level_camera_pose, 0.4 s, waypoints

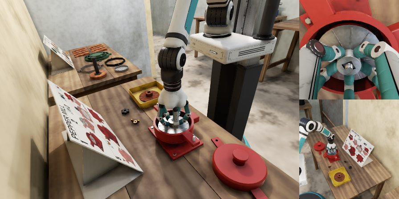R 49 433 503, 0 100 0, 65 0 -76, 34, tips 0 -25 145, 23 -7 146, 15 20 145, -15 21 145, -25 -8 146. Camera 517, -5 54 84, 99 10 0
R512608376500600500565500424034t500500500i500500500m500500500r500500500l500500500

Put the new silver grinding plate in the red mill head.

R512609376500600500565500424037t500499499i502500499m501501499r499501499
